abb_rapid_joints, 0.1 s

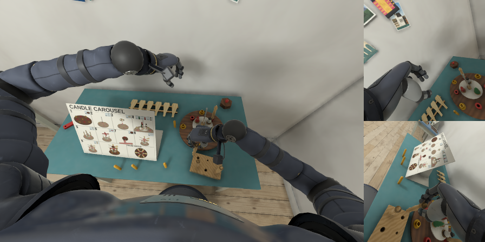R joints 28 34 -58 122 48 -67 -9, 355 -19 175, 0 0 -100, 26 97 0, 12, tips 15 32 124, 24 57 126, 6 59 125, -10 41 62, -21 39 57. L joints 77 52 -75 126 47 -64 56, 519 100 397, 21 -15 -97, -88 40 -25, 30, tips 15 -24 125, 24 -69 126, 6 -69 126, -10 -40 66, -21 -39 59. Torso joints 816. Base. Camera 118 10 753, 52 8 -85, 15 -99 0
T_ROB_R: MoveAbsJ [27.6,34.4,-57.9,122.1,48.2,-67.1,-8.7], vmax, fine, tool0;
T_ROB_R: g_MoveTo 11.7;
T_ROB_R: Set_thumb [15.2,31.7,124.2];
T_ROB_R: Set_index [23.9,57.3,125.5];
T_ROB_R: Set_middle [6.3,59.4,125.0];
T_ROB_R: Set_ring [-9.9,41.1,62.4];
T_ROB_R: Set_little [-21.5,39.2,56.5];
T_ROB_L: MoveAbsJ [76.9,51.7,-74.5,126.3,47.4,-63.7,55.9], vmax, fine, tool0;
T_ROB_L: g_MoveTo 30.5;
T_ROB_L: Set_thumb [15.1,-23.8,125.0];
T_ROB_L: Set_index [23.9,-69.3,125.5];
T_ROB_L: Set_middle [5.9,-69.2,125.8];
T_ROB_L: Set_ring [-9.7,-40.2,66.0];
T_ROB_L: Set_little [-21.0,-39.4,59.3];
Set_torso [815.8];
Set_base [0.0,0.0,0.0];

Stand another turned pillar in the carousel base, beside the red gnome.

T_ROB_R: MoveAbsJ [31.7,27.0,-59.4,116.3,47.7,-69.6,-8.2], vmax, fine, tool0;
T_ROB_R: g_MoveTo 0.0;
T_ROB_R: Set_thumb [15.4,33.9,123.4];
T_ROB_R: Set_index [23.6,55.3,124.9];
T_ROB_R: Set_middle [5.8,58.3,124.6];
T_ROB_R: Set_ring [-10.0,41.3,62.4];
T_ROB_R: Set_little [-20.6,38.9,56.3];
T_ROB_L: MoveAbsJ [76.9,51.8,-74.6,126.3,47.4,-63.6,55.9], vmax, fine, tool0;
T_ROB_L: g_MoveTo 30.7;
T_ROB_L: Set_thumb [15.3,-23.0,124.9];
T_ROB_L: Set_ring [-9.8,-40.4,65.6];
T_ROB_L: Set_little [-20.8,-39.4,59.3];
